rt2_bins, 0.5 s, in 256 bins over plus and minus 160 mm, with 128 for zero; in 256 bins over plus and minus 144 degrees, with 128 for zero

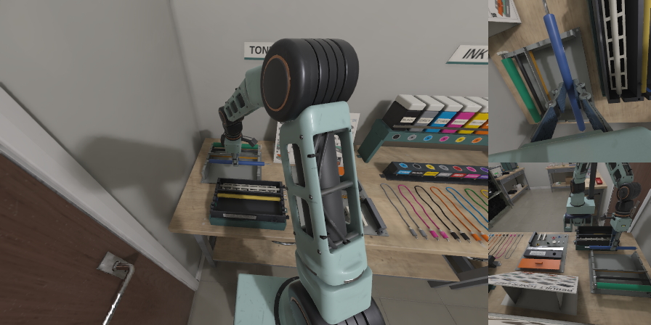R 551 224 1024, 22 0 -98, -98 0 -22, 19. Base. Camera 2 142 1562, 71 6 -70, 8 -100 0

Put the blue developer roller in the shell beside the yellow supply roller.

0 49 95 144 127 128 128 227 128 128 128
